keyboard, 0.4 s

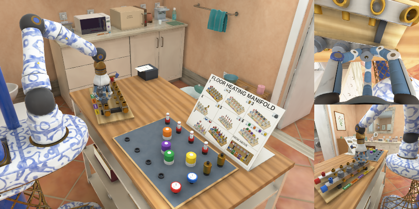R -293 698 1216, 0 100 1, 3 1 -100, 27, tips 0 -22 146, 20 6 146, -16 15 146. Base. Camera 801, 1 52 85, 100 -1 0

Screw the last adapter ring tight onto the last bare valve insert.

> z2 thumb 0 -17 7 index 28 -1 11 middle -13 23 11
